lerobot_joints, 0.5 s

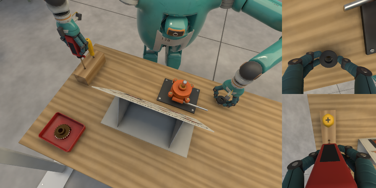R joints 118 131 -93 125 106 -93 -47, 281 -478 203, 2 0 -100, 43 90 1, 35, tips 0 -25 144, 12 28 146, -12 28 146. L joints 87 67 -75 107 -94 79 -75, 468 218 31, 0 1 -100, -71 -71 0, 39, tips 0 29 145, 12 -27 146, -12 -29 146. Torso joints 445. Base. Camera 822 -228 727, -50 5 -87, 4 100 3
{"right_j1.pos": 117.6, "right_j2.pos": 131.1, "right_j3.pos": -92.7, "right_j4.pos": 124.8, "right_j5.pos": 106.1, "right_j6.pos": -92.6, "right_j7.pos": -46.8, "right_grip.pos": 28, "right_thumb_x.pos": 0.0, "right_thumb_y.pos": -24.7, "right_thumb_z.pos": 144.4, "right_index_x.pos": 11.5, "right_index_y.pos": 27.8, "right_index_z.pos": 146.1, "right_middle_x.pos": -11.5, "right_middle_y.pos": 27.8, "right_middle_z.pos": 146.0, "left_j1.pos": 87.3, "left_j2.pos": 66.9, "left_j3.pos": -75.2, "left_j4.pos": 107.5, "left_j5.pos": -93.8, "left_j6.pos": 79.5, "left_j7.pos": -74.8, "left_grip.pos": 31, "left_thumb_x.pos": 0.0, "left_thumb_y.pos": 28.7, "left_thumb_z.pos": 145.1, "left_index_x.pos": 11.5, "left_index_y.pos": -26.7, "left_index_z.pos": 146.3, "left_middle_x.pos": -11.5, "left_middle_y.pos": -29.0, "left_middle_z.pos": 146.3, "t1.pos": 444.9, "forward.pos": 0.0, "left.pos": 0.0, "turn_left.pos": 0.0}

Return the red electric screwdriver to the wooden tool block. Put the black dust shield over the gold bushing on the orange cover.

{"right_j1.pos": 116.8, "right_j2.pos": 131.3, "right_j3.pos": -93.7, "right_j4.pos": 125.4, "right_j5.pos": 105.4, "right_j6.pos": -91.1, "right_j7.pos": -46.7, "right_grip.pos": 16, "right_thumb_x.pos": 0.0, "right_thumb_y.pos": 5.2, "right_thumb_z.pos": 131.4, "right_index_x.pos": 11.5, "right_index_y.pos": 0.8, "right_index_z.pos": 137.1, "right_middle_x.pos": -11.5, "right_middle_y.pos": 3.1, "right_middle_z.pos": 138.3, "left_j1.pos": 87.7, "left_j2.pos": 67.1, "left_j3.pos": -74.9, "left_j4.pos": 107.7, "left_j5.pos": -93.3, "left_j6.pos": 80.0, "left_j7.pos": -74.6, "left_grip.pos": 20, "left_thumb_x.pos": 0.0, "left_thumb_y.pos": 18.3, "left_thumb_z.pos": 142.4, "left_index_x.pos": 11.5, "left_index_y.pos": -20.0, "left_index_z.pos": 144.7, "left_middle_x.pos": -11.5, "left_middle_y.pos": -19.9, "left_middle_z.pos": 144.4, "t1.pos": 445.0, "forward.pos": 0.0, "left.pos": 0.0, "turn_left.pos": 0.0}
